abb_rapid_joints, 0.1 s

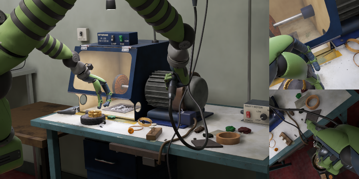R joints 57 23 29 103 12 40 19, 572 -423 270, 4 85 -53, 64 -43 -64, 0, tips 73 113 91, 22 34 57, 5 35 55. L joints -6 66 -2 63 -13 17 12, 850 75 97, -4 -26 -97, -100 6 3, 29, tips 15 -20 147, 23 -64 144, 6 -63 144. Torso joints 492. Camera -623 -1242 565, 78 60 -20, 60 -80 -4
T_ROB_R: MoveAbsJ [57.3,22.7,28.9,102.5,12.2,40.3,18.9], vmax, fine, tool0;
T_ROB_R: g_MoveTo 0.0;
T_ROB_R: Set_thumb [72.5,112.7,90.9];
T_ROB_R: Set_index [22.1,33.9,57.0];
T_ROB_R: Set_middle [5.2,35.4,54.8];
T_ROB_L: MoveAbsJ [-5.5,66.4,-1.7,62.7,-13.1,17.1,12.1], vmax, fine, tool0;
T_ROB_L: g_MoveTo 28.9;
T_ROB_L: Set_thumb [14.6,-19.5,146.5];
T_ROB_L: Set_index [23.1,-63.6,143.9];
T_ROB_L: Set_middle [6.2,-63.2,143.9];
Set_torso [492.3];

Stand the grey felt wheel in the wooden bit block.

T_ROB_R: MoveAbsJ [56.8,22.6,28.6,102.4,11.7,40.2,19.6], vmax, fine, tool0;
T_ROB_R: Set_thumb [73.4,112.0,91.2];
T_ROB_R: Set_index [22.4,41.6,56.2];
T_ROB_R: Set_middle [5.2,37.1,53.4];
T_ROB_L: MoveAbsJ [-4.9,69.7,0.2,58.5,-18.0,19.0,3.7], vmax, fine, tool0;
T_ROB_L: g_MoveTo 29.0;
T_ROB_L: Set_thumb [14.6,-18.6,146.3];
T_ROB_L: Set_index [22.8,-62.9,144.0];
T_ROB_L: Set_middle [6.1,-63.9,143.3];
